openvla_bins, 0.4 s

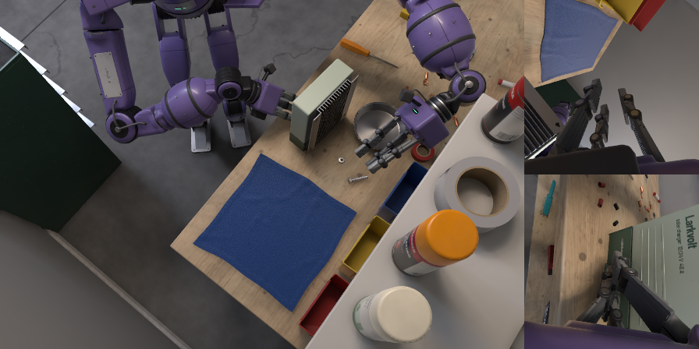R 117 -184 1330, 83 24 50, 42 32 -85, 0. L 252 -32 1033, -75 62 24, 25 60 -76, 26. Camera 2139, -3 -32 -95

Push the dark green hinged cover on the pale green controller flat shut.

128 128 128 128 128 128 1 128 128 128 128 128 128 53
